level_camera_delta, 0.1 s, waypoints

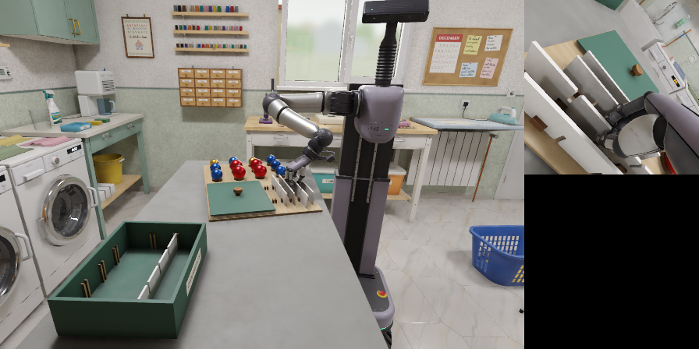R 129 395 980, -1 100 0, -98 -1 -22, 0, tips 13 33 104, 20 46 105, 5 46 105, -9 35 51. Base. Camera 1315, 1 34 94, 100 -2 0

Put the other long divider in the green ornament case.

R500480500500500499500t500505498i500498500m500500500r500499501 B500500500
